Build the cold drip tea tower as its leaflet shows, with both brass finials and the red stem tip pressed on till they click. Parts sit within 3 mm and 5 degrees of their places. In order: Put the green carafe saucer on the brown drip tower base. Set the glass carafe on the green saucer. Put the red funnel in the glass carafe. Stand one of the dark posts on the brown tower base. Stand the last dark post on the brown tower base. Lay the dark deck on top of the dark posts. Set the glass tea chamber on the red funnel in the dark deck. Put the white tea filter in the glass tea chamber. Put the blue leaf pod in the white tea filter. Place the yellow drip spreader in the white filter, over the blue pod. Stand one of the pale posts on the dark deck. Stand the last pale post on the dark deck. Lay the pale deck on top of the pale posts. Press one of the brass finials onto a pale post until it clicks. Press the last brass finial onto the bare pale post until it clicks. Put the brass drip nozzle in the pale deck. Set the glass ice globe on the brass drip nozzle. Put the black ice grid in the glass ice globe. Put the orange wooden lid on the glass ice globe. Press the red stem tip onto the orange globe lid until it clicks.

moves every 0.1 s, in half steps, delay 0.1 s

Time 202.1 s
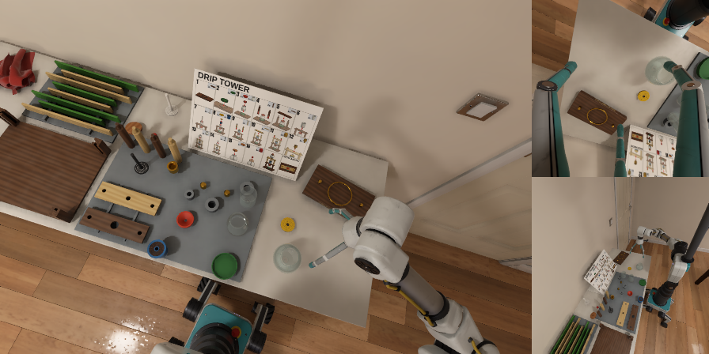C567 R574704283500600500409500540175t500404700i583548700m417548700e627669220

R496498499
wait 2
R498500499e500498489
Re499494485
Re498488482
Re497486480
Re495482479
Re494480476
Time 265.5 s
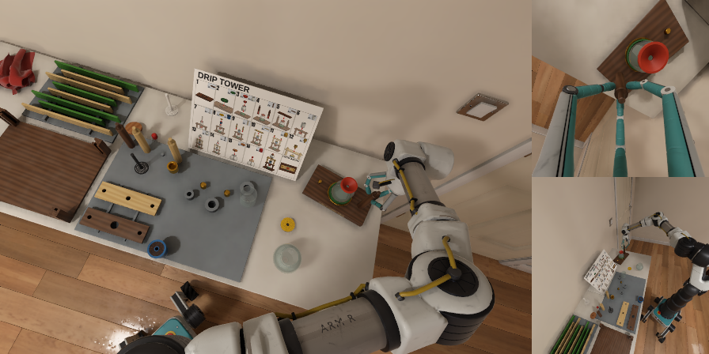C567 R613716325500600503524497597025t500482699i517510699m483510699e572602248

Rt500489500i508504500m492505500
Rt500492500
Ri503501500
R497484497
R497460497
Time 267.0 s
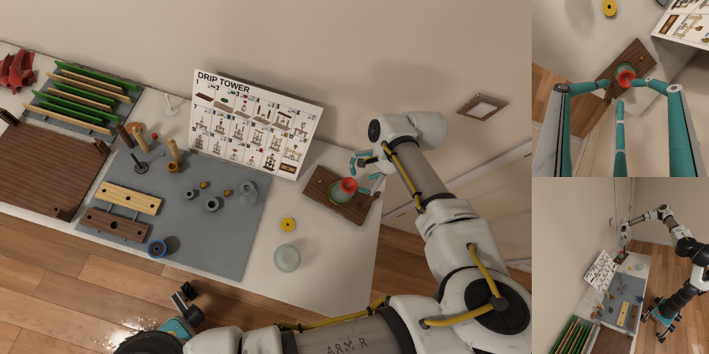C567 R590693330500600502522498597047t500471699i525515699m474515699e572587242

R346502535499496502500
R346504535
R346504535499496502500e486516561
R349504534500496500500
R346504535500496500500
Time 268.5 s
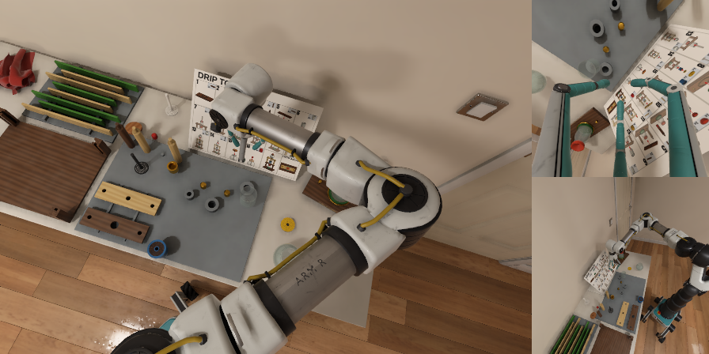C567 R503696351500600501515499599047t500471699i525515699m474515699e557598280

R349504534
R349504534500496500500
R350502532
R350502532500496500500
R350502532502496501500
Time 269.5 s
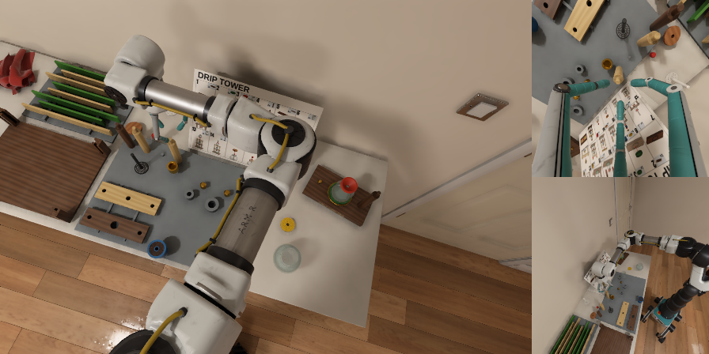C567 R445699365500600500511500599047t500471699i525515699m474515699e519616310

R350502532500496500500
R354502531
R359502529502496501500
R378502523e368510511
R403500520e392502505
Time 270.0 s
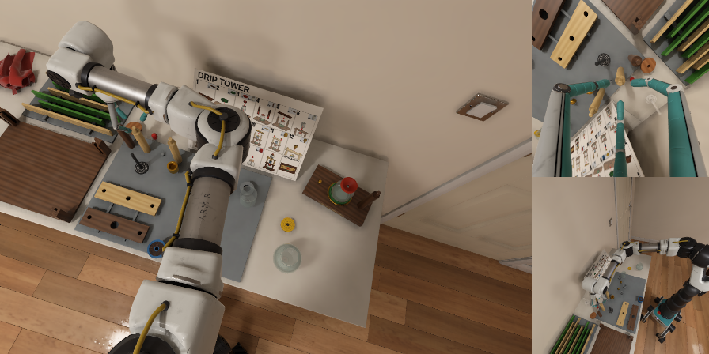C567 R416700372500600499508501600047t500471699i525515699m474515699e491622317

R436498512502498501500
R464496506
hold
hold
hold
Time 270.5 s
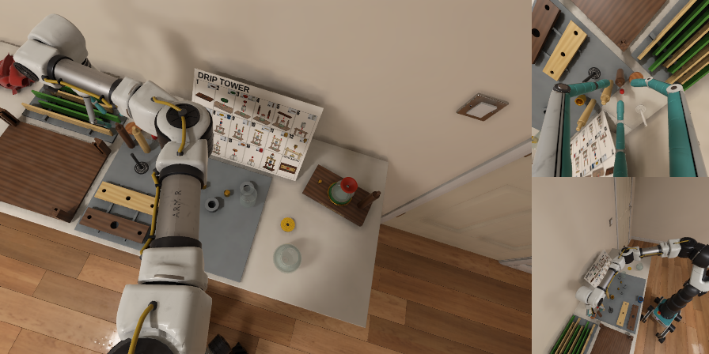C567 R403700375500600499507501600047t500471699i525515699m474515699e476622318

hold
hold
R501498496
R504498495
R505498493
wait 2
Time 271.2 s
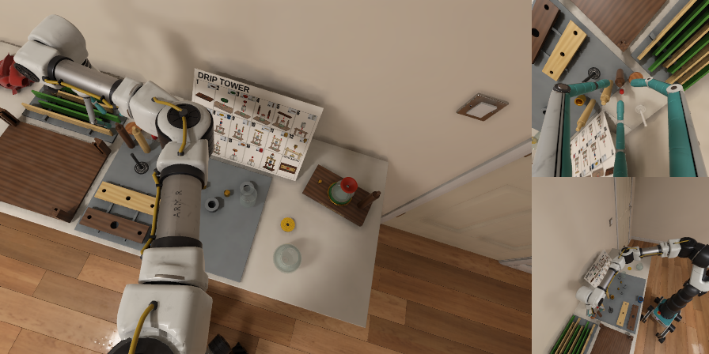C567 R403701375500600500507500600047t500471699i525515699m474515699e476622318

R501496496
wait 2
R501522496
R504548495
R504576495
R501586496
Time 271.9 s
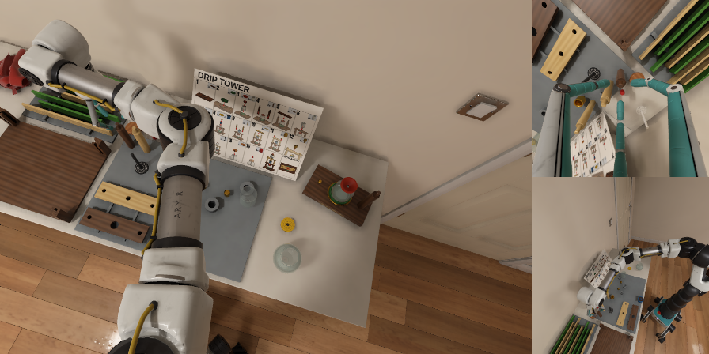C567 R404705375500600500507500600047t500471699i525515699m474515699e477623318

R500578496
R500560496
R501534496
R501516496
hold
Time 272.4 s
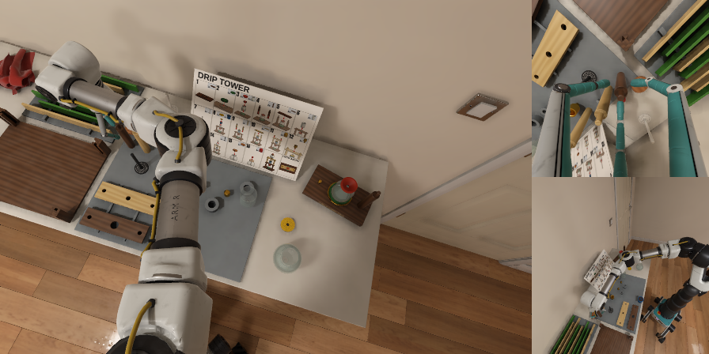C567 R404718375500600500507500600047t500471699i525515699m474515699e475630316

hold
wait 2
Rt500505500i496498500m504497500
Rt500510500i491495500m509495500
Rt500511500i490494500m510494500
Rt500511500i490494500m510494500
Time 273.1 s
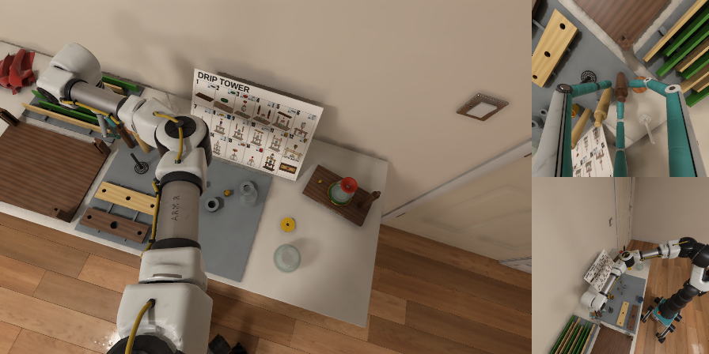C567 R404718375500600500507500600036t500476699i521512699m479512699e475630316

Rt500501500i499499500m502499500
Rt500503498i493496497m507496497
Rt500509496i487493494m513492494
Rt500512496i484491494m516491494
hold
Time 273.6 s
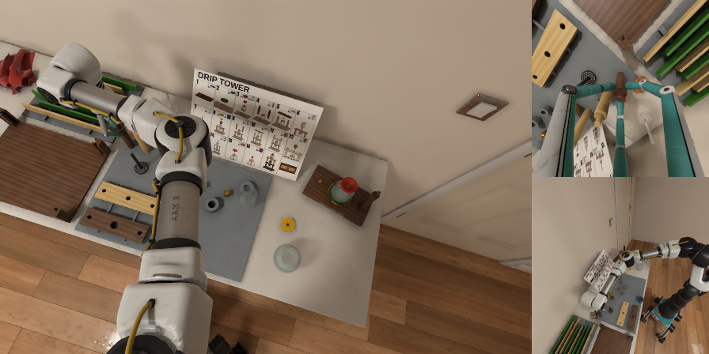C567 R404718375500600500507500600021t500483698i515508699m485508699e475630316

hold
R500476496
R500456496
R499430497
R501420496e505468508
R501424496e503466510
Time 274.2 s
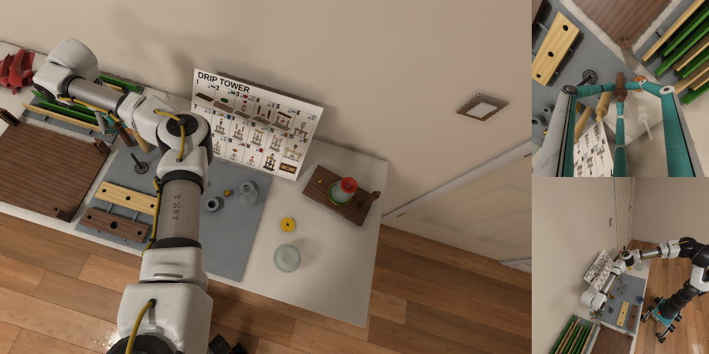C567 R404714375500600500507500600021t500484698i515508699m485508699e476628317

R501436496
R501460496
hold
hold
hold
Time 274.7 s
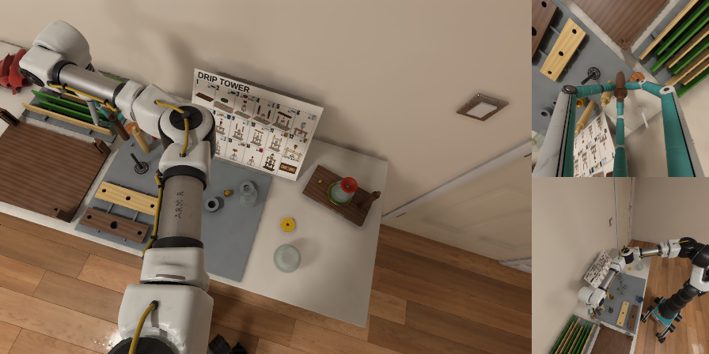C567 R404703375500600500507500600021t500484698i515508699m485508699e477623318

hold
R504470495501502498500
R508444495
R515408495500504500500
R522384493500506500500
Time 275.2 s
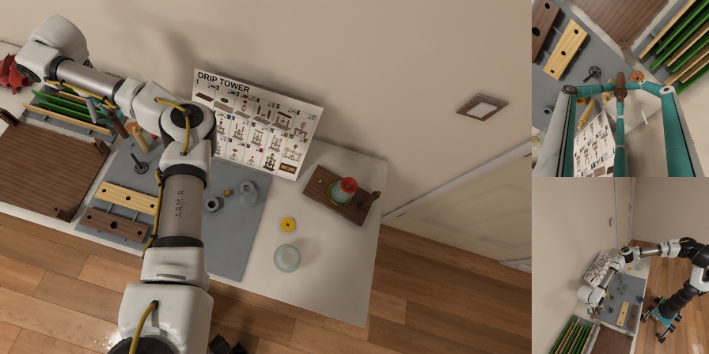C567 R405698375500600500508500600021t500484698i515508699m485508699e478622318

R529364491500510500500
R534360489500512500500i484493494e530448505
R559380486498520499500e553452501
R586412481498526499500
R615450477498536499500
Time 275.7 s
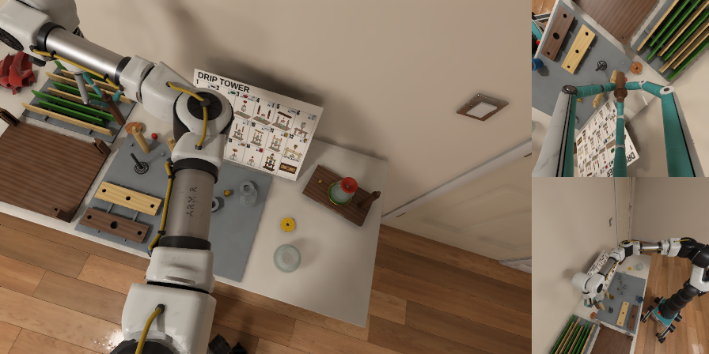C567 R411675374500600500516500599021t500484698i515508699m485508699e485613319

R633480475500542500500
R643500472498546499500
R645510473498546499500
R647512471498548499500
R645514471498548499500
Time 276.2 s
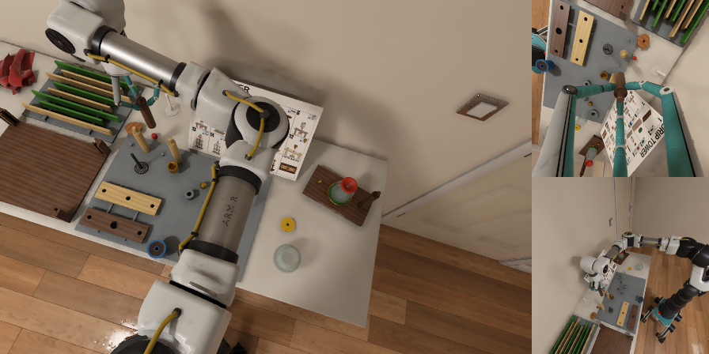C567 R437672370500600500543500591021t500484698i515508699m485508699e508611315

R646516469500548500500
R645518471500546500500
R645522471501546498500t500510497i485491494m516493494
R645524471498546499500
R645526471498546499500
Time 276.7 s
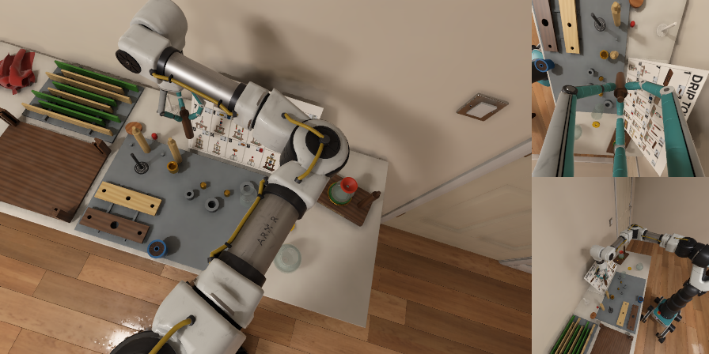C567 R466677365500600500569500573021t500484698i515508699m485508699e532609304

R647526471498546499500
R645526473500546500500
R645526473501546498500e575474423
R645526473501548498500
R645526473500548500500i484493494m516492494
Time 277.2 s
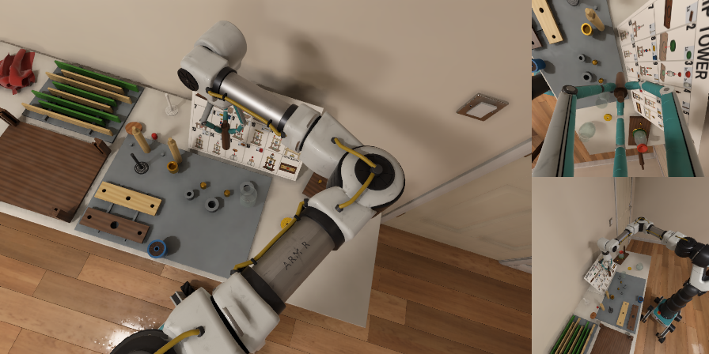C567 R494682360500600500588500548021t500484698i515508699m485509699e550602289

R645528471500548500500
R645528471500546500500
R645526471500546500500
R645526471501546498500
R645526473501546498500e529482445
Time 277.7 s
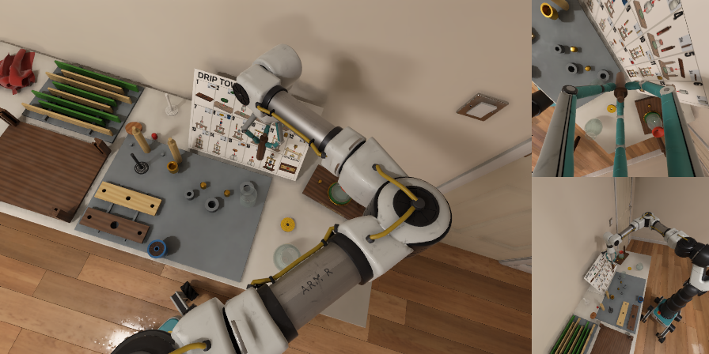C567 R522688355499600499598501518021t500484698i515508699m485509699e561597274

R645528473501546498500e525488450
R645530473500546500500e522498457
R643536472500546500500
R640544473500546500500
R634554473501544498500
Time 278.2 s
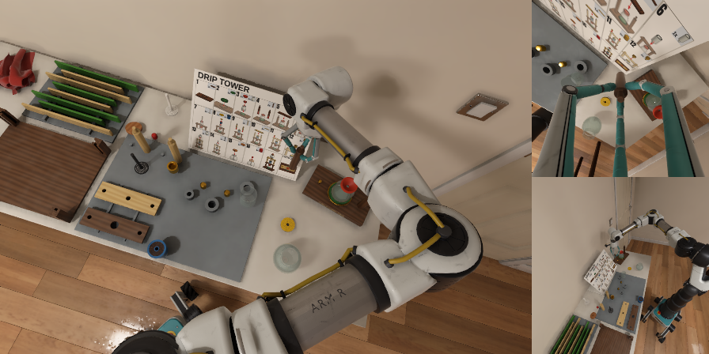C567 R550695350499600499599500487021t500484698i515508699m485509699e566594263

R624560476501540498500
R613562478501536498500
R590554482501528498500
R565542486501522498500
R538524491
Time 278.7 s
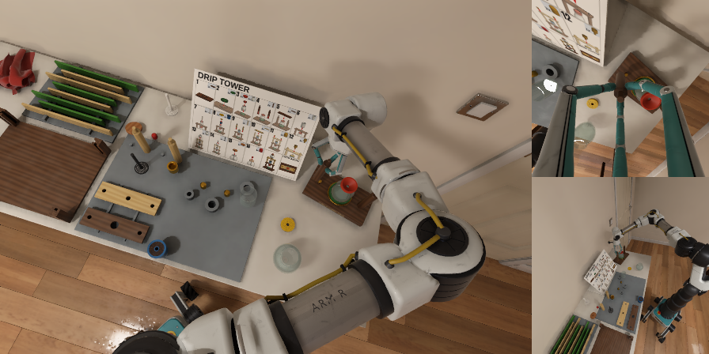C567 R572707346499600499593500463021t500484698i515508699m485509699e567595261

hold
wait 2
R499498497
hold
hold
R496502499
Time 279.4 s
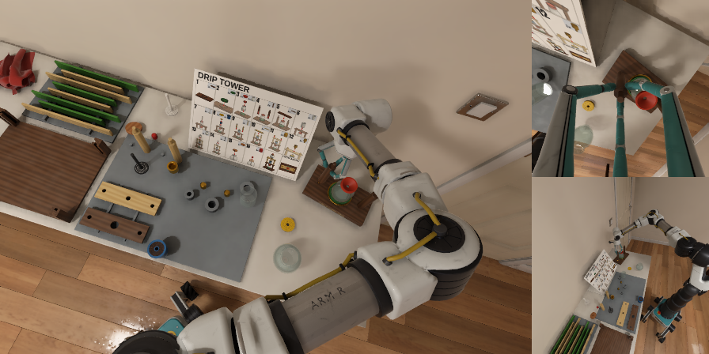C567 R576709346500600500591500460021t500484698i515508699m485509699e567595262

R498506499
R498510499
R498512499
R498510499
R496510499
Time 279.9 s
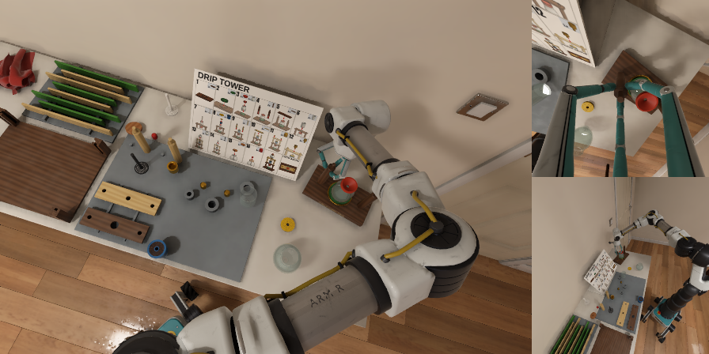C567 R576711346500600499591500460021t500484698i515508699m485509699e567596263

R496508499
R497508497
R499510497
R499512497
R499514497
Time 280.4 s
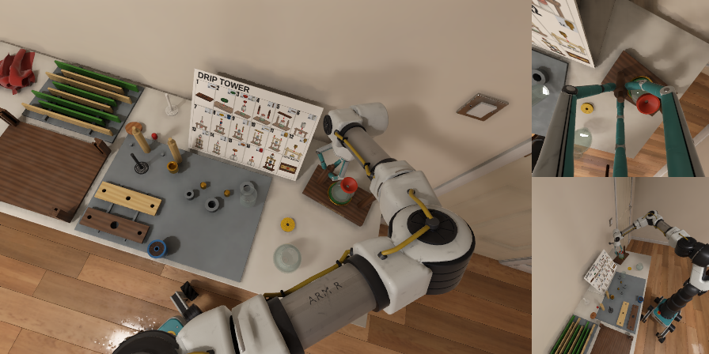C567 R576714346500600499591500460021t500484698i515508699m485509699e566596264

R499512497
R497508497
hold
hold
hold
